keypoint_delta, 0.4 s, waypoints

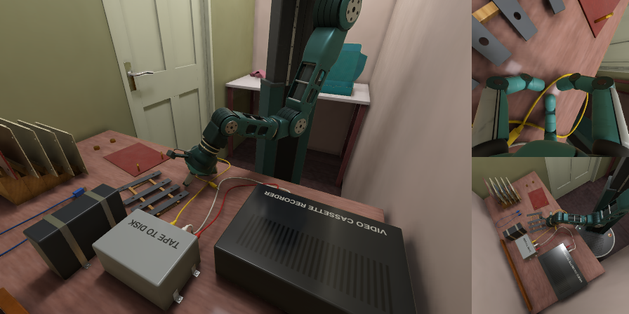R -142 430 594, -38 81 45, 39 -30 87, 22, tips 0 -19 136, 17 10 137, -17 10 136. Base. Camera 438, 0 52 85, 100 -1 0

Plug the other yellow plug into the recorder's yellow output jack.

R501506501503497508496503490t500505501i496497500m504498501 B500500500
